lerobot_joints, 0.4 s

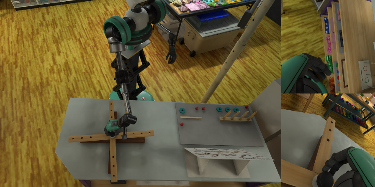R joints 37 21 34 57 -43 -105 97, 374 -620 958, 0 0 -100, -80 -59 0, 30, tips 16 25 124, 24 69 126, 6 70 126, -10 42 56, -22 42 51. L joints -53 25 21 132 65 -56 62, 238 217 946, 12 -90 -41, -59 -40 70, 52, tips 15 -13 124, 21 -80 125, 4 -81 125, -12 -80 121, -27 -83 110. Torso joints 410. Base. Camera 763 -928 2077, -34 49 -80, 76 65 8
{"right_j1.pos": 37.4, "right_j2.pos": 20.5, "right_j3.pos": 33.6, "right_j4.pos": 57.1, "right_j5.pos": -43.2, "right_j6.pos": -105.1, "right_j7.pos": 96.6, "right_grip.pos": 31, "right_thumb_x.pos": 15.8, "right_thumb_y.pos": 24.6, "right_thumb_z.pos": 124.1, "right_index_x.pos": 24.3, "right_index_y.pos": 69.2, "right_index_z.pos": 125.6, "right_middle_x.pos": 6.0, "right_middle_y.pos": 69.9, "right_middle_z.pos": 125.9, "right_ring_x.pos": -9.8, "right_ring_y.pos": 42.1, "right_ring_z.pos": 56.2, "right_little_x.pos": -21.7, "right_little_y.pos": 41.8, "right_little_z.pos": 50.6, "left_j1.pos": -53.1, "left_j2.pos": 24.8, "left_j3.pos": 20.8, "left_j4.pos": 132.4, "left_j5.pos": 65.4, "left_j6.pos": -55.8, "left_j7.pos": 61.6, "left_grip.pos": 55, "left_thumb_x.pos": 15.3, "left_thumb_y.pos": -13.3, "left_thumb_z.pos": 124.1, "left_index_x.pos": 20.7, "left_index_y.pos": -80.5, "left_index_z.pos": 125.0, "left_middle_x.pos": 3.7, "left_middle_y.pos": -80.9, "left_middle_z.pos": 125.0, "left_ring_x.pos": -12.3, "left_ring_y.pos": -80.4, "left_ring_z.pos": 121.3, "left_little_x.pos": -27.2, "left_little_y.pos": -83.1, "left_little_z.pos": 109.7, "t1.pos": 409.6, "forward.pos": 0.0, "left.pos": 0.0, "turn_left.pos": 0.0}

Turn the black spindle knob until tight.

{"right_j1.pos": 15.4, "right_j2.pos": 18.4, "right_j3.pos": 33.3, "right_j4.pos": 85.5, "right_j5.pos": -24.4, "right_j6.pos": -87.7, "right_j7.pos": 55.1, "right_grip.pos": 42, "right_thumb_x.pos": 14.6, "right_thumb_y.pos": 18.8, "right_thumb_z.pos": 124.0, "right_index_x.pos": 24.4, "right_index_y.pos": 75.4, "right_index_z.pos": 125.2, "right_middle_x.pos": 6.0, "right_middle_y.pos": 76.0, "right_middle_z.pos": 125.3, "right_ring_x.pos": -9.8, "right_ring_y.pos": 40.7, "right_ring_z.pos": 57.6, "right_little_x.pos": -20.9, "right_little_y.pos": 41.0, "right_little_z.pos": 51.2, "left_j1.pos": -53.1, "left_j2.pos": 24.8, "left_j3.pos": 20.7, "left_j4.pos": 132.4, "left_j5.pos": 65.3, "left_j6.pos": -55.8, "left_j7.pos": 61.6, "left_grip.pos": 55, "left_thumb_x.pos": 15.0, "left_thumb_y.pos": -12.7, "left_thumb_z.pos": 124.1, "left_index_x.pos": 20.7, "left_index_y.pos": -80.3, "left_index_z.pos": 125.0, "left_middle_x.pos": 3.7, "left_middle_y.pos": -81.5, "left_middle_z.pos": 125.0, "left_ring_x.pos": -12.2, "left_ring_y.pos": -80.3, "left_ring_z.pos": 121.5, "left_little_x.pos": -27.5, "left_little_y.pos": -82.5, "left_little_z.pos": 109.5, "t1.pos": 409.5, "forward.pos": -0.1, "left.pos": -0.1, "turn_left.pos": 0.0}
